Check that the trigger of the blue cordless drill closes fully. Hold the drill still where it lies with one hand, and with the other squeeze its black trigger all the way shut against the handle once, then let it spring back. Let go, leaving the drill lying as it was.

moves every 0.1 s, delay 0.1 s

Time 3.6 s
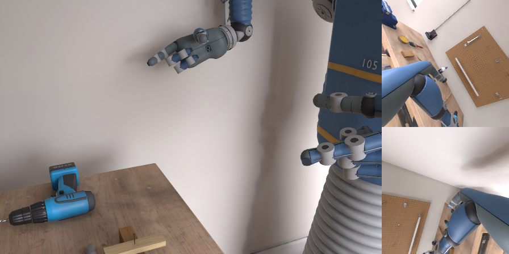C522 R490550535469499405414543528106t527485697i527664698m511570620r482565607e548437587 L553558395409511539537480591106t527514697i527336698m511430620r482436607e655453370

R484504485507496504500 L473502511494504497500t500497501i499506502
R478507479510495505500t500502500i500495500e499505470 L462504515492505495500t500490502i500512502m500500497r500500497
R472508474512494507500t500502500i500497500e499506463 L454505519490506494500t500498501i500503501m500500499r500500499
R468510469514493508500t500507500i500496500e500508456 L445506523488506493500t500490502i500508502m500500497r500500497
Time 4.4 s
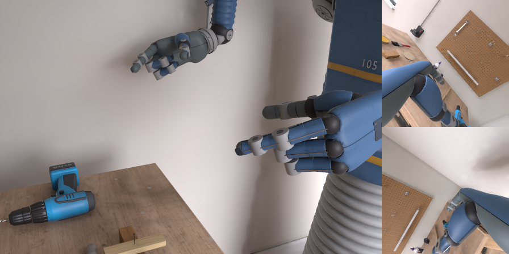C522 R475557519481517403406525523091t527493699i526650701m511570619r482564606e547441568 L526563406416529546546493589087t527502698i527349700m511430620r482435607e630448388

R459514463519492511500t500508499i500497500e500519453 L431509529484508491500t500497500i500503500m499500500r499500500
R459514465519492511500t500503499i500495500e500521455 L431510530484508491500t500495499i500505499r500500502
R459515465519492511500t500503499i500495500e498523457 L431510530484507491500t500498500i500501500m500500501r500500501
R459516467519492511500t500504500i500496500e497527459 L431511530484507491500t500501499i500500499m500500501r500500501
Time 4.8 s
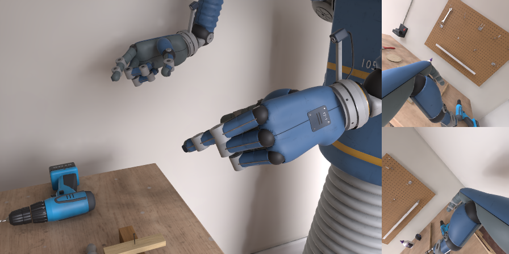C522 R464562510488532406402512516081t527501698i526648700m511570620r482565607e547445559 L508567413423541548553502585079t527497699i526353700m510430619r481436606e618447399

R458516468519492511500t500506500i500496500e496529461 L431512530484507491500t500498499i500501499
R458517470519492511500t500506500i500495500e495532464 L431513530484507492500t500499499
R458518471519492512500t500505500i500495500e493534467 L432513530484507492500t500496500i500504500
R458519473519492512500t500505500i500495500e492536469 L432514530484507492500t500494500i500506500
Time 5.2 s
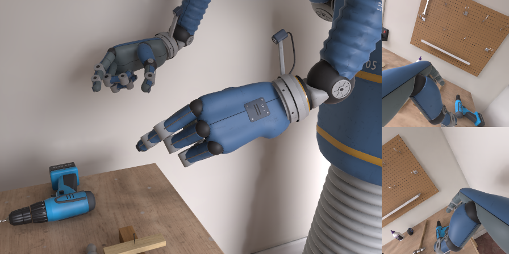C522 R451569500494548412400499506073t527507698i527642700m511570620r482565607e546452549 L487573422432555547562509578076t527494698i527356700m510430619r481436607e605448416

R458520475519493512500t500506500i500495500m500500499r500500499 L433514530483507492500
R458521476518493512500t500514500i501487500m500500495r500500496 L433516530483507492500t500495500i500505500
R458522477518493513500t500502500i500498500m500500501r500500501 L433517530483507492500t500495500i500505500
R459524479518492513500t500512500i500488500m500500498r500500498 L434519531484507493500i500505500
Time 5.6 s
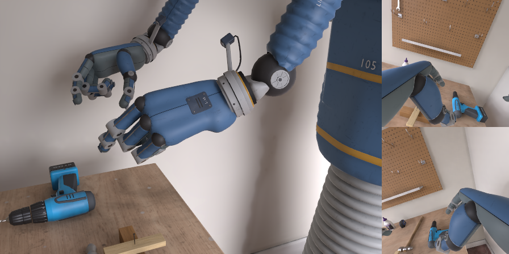C522 R438576492497563423401488494060t527516698i527633700m511570618r482565605e544461541 L467579431441568544570515570067t527489698i527362700m510430620r481436607e594454431

R460526479518492513500t499496500i499504500m500500503r500500502e486550481 L435521531484507493500t500496500i500505500
R462528481518492512500t500497500 L437523531484506494500t500497500i500504500
R466529483517493512500 L440524530484506494500t500489500i501511500m500500496r500499496
R470529486516493512500 L446525528485506495500t500498500i500501500m501500500r501500500
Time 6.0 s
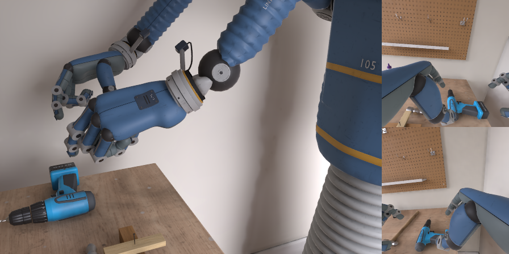C522 R424587486497578437405479479058t526517698i526633700m511570619r482565606e539477536 L445588441454581536578518559058t527483698i527369700m510430619r481435607e582470446

R475529488515494512500t500499500 L452526526486505496500m500500501r500500501
R480528490514494511500 L460526523487505497500
R485527491512495510500 L466527520488504498500
R489524494510496508500 L474526517490503498500
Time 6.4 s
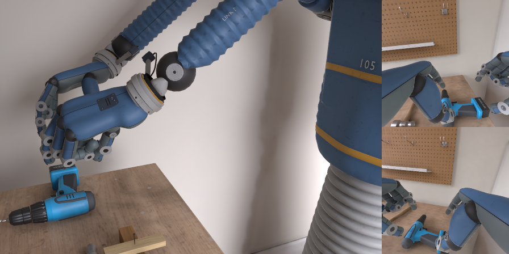C522 R415597483494586450409474467060t526516698i526634700m511570620r482565606e536488534 L430597448462588528584520551056t527481698i527370700m510430619r481435607e576487453

R493522496509497507500 L481525513491503499500
R497519498507497506500 L487522510493502500500
R499515499506498505500 L492518507494502500500
R501511499504498504500 L497513504
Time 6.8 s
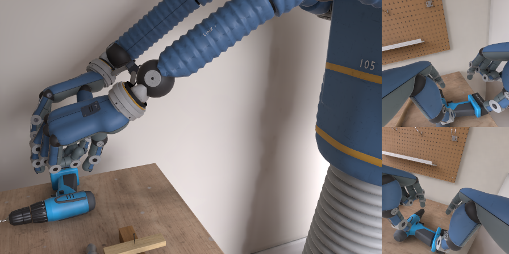C522 R412604482490590457413472461060t526516698i526634700m511570620r482565606e535494532 L423606453467592522587521545056t527481698i527369700m510430619r481435607e573500458

hold
hold
hold
R503498500
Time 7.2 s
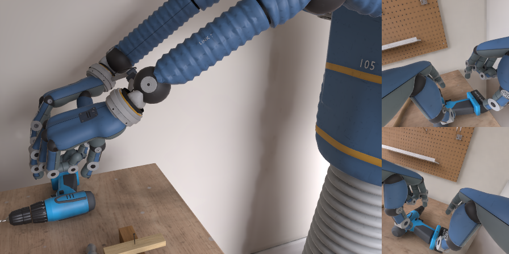C522 R411607482488591460414471459060t526516698i526634700m511570620r482565606e535495532 L422609453467592520587522544056t527481698i527369700m510430619r481435607e572503459

hold
hold
L502498501
R503499499t500501500 L502499501t500499500
R504504497t500506500i501495500m500500498r500500499 L503504502t500494500i500506500m500500499r500500499
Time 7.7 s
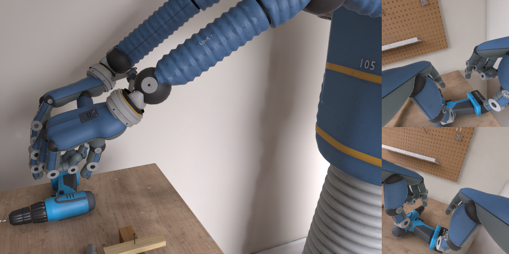C522 R411607483488591460414470459060t526516698i526634700m511570620r482565606e535495532 L422609453466592519587522544056t527481698i527369700m510430619r481435607e572503459

R506510495t500503500i500497500m500501500r500500501 L503510502t500497500i500503500m501500500r501500500
R507518492501500500500t500507500i500493500m500500498r500500499 L503518503t500493500i500507500m500500498r500500498
R508524491t500499500i500501500m500500501r500500501e497532497 L502524503t500501500i500499500m500500501r500500501
R507527491e495535499 L503528502r500500501
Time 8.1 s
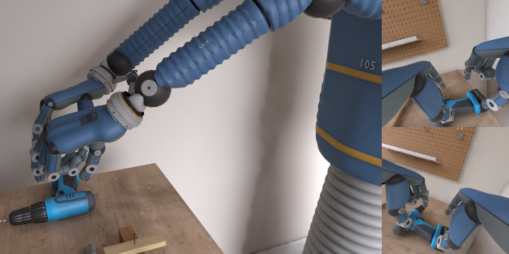C522 R412609482488591460414471459054t527520698i526629700m511570619r482565606e535497531 L422611454466592519587522544049t527477698i527374700m511430619r482435606e572505460

R507528492i500503500 L503527502
R506526494 L504524502
R505521496 L503520503
R504517498 L504515502
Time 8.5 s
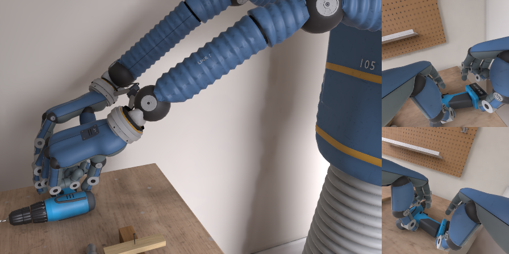C522 R413618479489591460414471458056t526519698i526631700m511570620r482565607e535503530 L422620454467592520587522544051t527478698i527372700m511430620r482435607e572514460

R504512499 L504511502
L504506501
hold
R503499499
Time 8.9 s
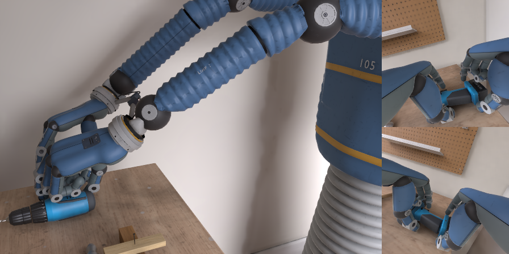C522 R414623479488591460414471458056t526519698i526631700m511570620r482565607e534507530 L422625454466592519587522544052t527478698i527372700m511430620r482435607e572519460

Rt500506500i500495500
Rt500513500i500488500
Ri500488500 Lt499500500
Rt500499500i501488500
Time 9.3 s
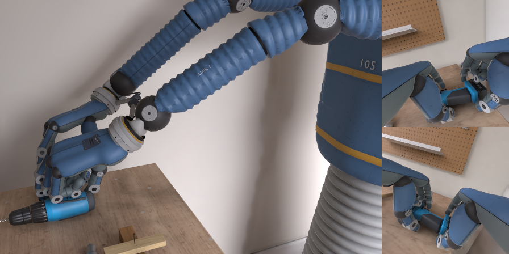C522 R414624478488591460414471459048t526524698i526626700m511570620r482565607e534507530 L422625454466592519587522544051t527478698i527372700m511430620r482435607e572519460

Rt500507499i501492499m500500498r500500498
Rt502521497i503480497m500499495r500500495 L504498501
Rt502535493i504471493m500499495
Ri504470494m500500495r500500495
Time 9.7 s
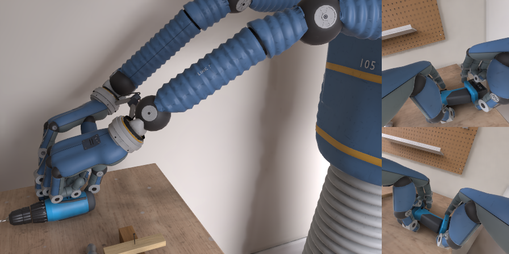C522 R414624478488591461414471459044t527525698i527621700m511570617r482565605e534507530 L422625455467592520587522544051t527478698i527372700m511430620r482435607e572519460

Rt502537493i504466493m500500495r500500495
Rm500500495
Rm500500495r500501496
Rm500500495r500501496
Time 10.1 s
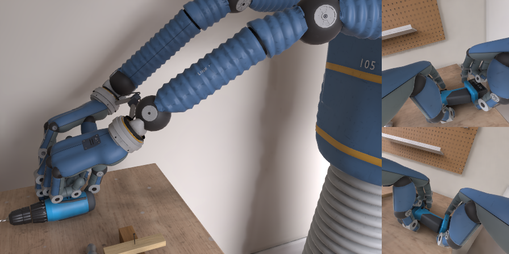C522 R414624478489591461414472458043t527527698i526621700m511569610r482565598e534507530 L422625455466592519587522545051t527478698i527372700m511430620r482435607e572519460

Rm500500495r500501496
Rm500500495r500501496
hold
Rm500502498r500502497 Lt500495500i500505500
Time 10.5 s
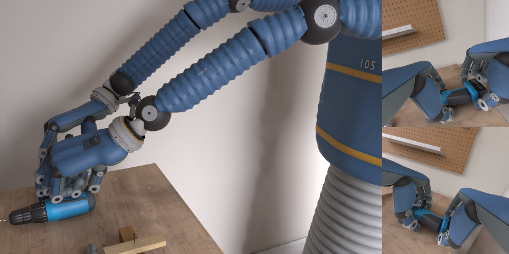C522 R414624478489591461414472458043t527527698i526621700m511570603r482566592e534507530 L422625455466592519587522545051t527478698i527372700m511430620r482435607e572519460

Lt500488500i500512500
Lt500488500i500512500
Lt500489500i500499500
Lt500495499i500506499m500500499r500500499
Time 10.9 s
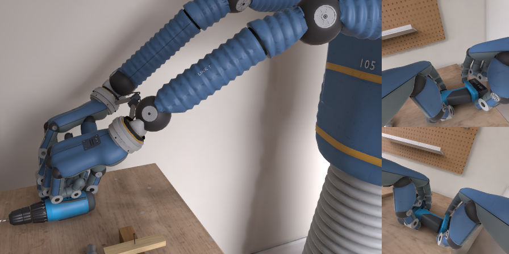C522 R414624478489591461414472458044t527527698i526621700m511571602r482568590e534507530 L422625454466592519587522545040t527471698i527380700m511430620r482435607e572519460

Lt501483497i502519497m500500495r500500495
Lt502472494i504533493m500501495
Lt502470493i504530493m500501495r500500495
Lt503464492i505531493m500500495r500500495
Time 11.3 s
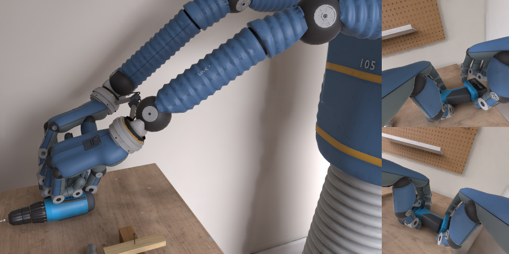C522 R414624479489591461414472458044t527527698i526621700m511572602r482568590e534507530 L422625454466592519587522544034t527468698i527386699m511430616r482435603e572519460

Lm500500495
Lm500500495r500499496
Li504531492m500500495r500499496
L504497502
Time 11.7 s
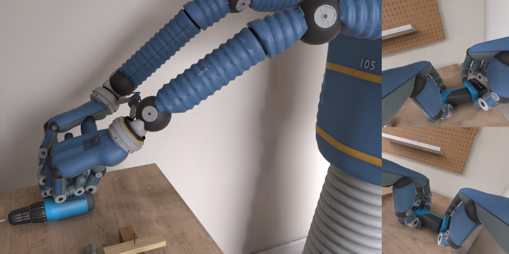C522 R414624479489591461414472459044t527527698i526621700m511572602r482568590e534507530 L422625454466592519587522545033t527467698i528386699m511430609r482434597e572519460

Lm500500495r500499496
hold
Lm500499497r500499497
Lm500498498r499498498
